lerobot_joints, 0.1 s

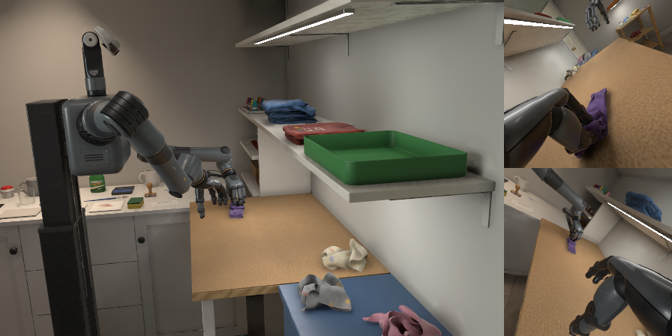R joints 77 90 -121 135 -17 -10 88, 400 -116 991, 9 14 -99, 58 80 17, 80, tips 17 -2 124, 28 95 124, 6 95 125, -17 95 121. L joints 14 46 -11 75 97 -72 -80, 535 334 854, 7 -22 -97, -33 92 -23, 5, tips 16 -30 124, 24 -51 125, 6 -52 124, -13 -48 122. Torso joints 758. Base. Camera 336 -1633 1463, 14 97 -22, 99 -15 -4
{"right_j1.pos": 77.5, "right_j2.pos": 89.7, "right_j3.pos": -121.2, "right_j4.pos": 135.3, "right_j5.pos": -17.4, "right_j6.pos": -10.4, "right_j7.pos": 88.3, "right_grip.pos": 84, "right_thumb_x.pos": 16.9, "right_thumb_y.pos": -1.8, "right_thumb_z.pos": 123.8, "right_index_x.pos": 28.0, "right_index_y.pos": 94.9, "right_index_z.pos": 124.4, "right_middle_x.pos": 5.6, "right_middle_y.pos": 95.1, "right_middle_z.pos": 124.7, "right_ring_x.pos": -16.9, "right_ring_y.pos": 95.0, "right_ring_z.pos": 121.1, "left_j1.pos": 14.5, "left_j2.pos": 45.6, "left_j3.pos": -10.7, "left_j4.pos": 74.9, "left_j5.pos": 96.8, "left_j6.pos": -71.9, "left_j7.pos": -79.9, "left_grip.pos": 5, "left_thumb_x.pos": 15.8, "left_thumb_y.pos": -30.3, "left_thumb_z.pos": 123.7, "left_index_x.pos": 23.8, "left_index_y.pos": -51.0, "left_index_z.pos": 125.1, "left_middle_x.pos": 5.6, "left_middle_y.pos": -52.3, "left_middle_z.pos": 124.5, "left_ring_x.pos": -12.7, "left_ring_y.pos": -48.3, "left_ring_z.pos": 121.6, "t1.pos": 757.7, "forward.pos": 0.0, "left.pos": 0.0, "turn_left.pos": 0.0}

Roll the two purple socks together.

{"right_j1.pos": 77.7, "right_j2.pos": 89.5, "right_j3.pos": -121.4, "right_j4.pos": 135.1, "right_j5.pos": -17.2, "right_j6.pos": -10.4, "right_j7.pos": 88.3, "right_grip.pos": 83, "right_thumb_x.pos": 17.0, "right_thumb_y.pos": -1.7, "right_thumb_z.pos": 123.8, "right_index_x.pos": 28.4, "right_index_y.pos": 94.1, "right_index_z.pos": 125.1, "right_middle_x.pos": 5.6, "right_middle_y.pos": 95.1, "right_middle_z.pos": 124.4, "right_ring_x.pos": -16.9, "right_ring_y.pos": 95.2, "right_ring_z.pos": 121.1, "left_j1.pos": 14.7, "left_j2.pos": 45.6, "left_j3.pos": -11.4, "left_j4.pos": 75.1, "left_j5.pos": 95.8, "left_j6.pos": -71.5, "left_j7.pos": -79.2, "left_grip.pos": 0, "left_thumb_x.pos": 20.7, "left_thumb_y.pos": -64.4, "left_thumb_z.pos": 109.6, "left_index_x.pos": 21.8, "left_index_y.pos": -30.2, "left_index_z.pos": 115.2, "left_middle_x.pos": 5.6, "left_middle_y.pos": -41.6, "left_middle_z.pos": 119.3, "left_ring_x.pos": -12.2, "left_ring_y.pos": -48.3, "left_ring_z.pos": 121.3, "t1.pos": 757.5, "forward.pos": 0.0, "left.pos": 0.0, "turn_left.pos": 0.0}
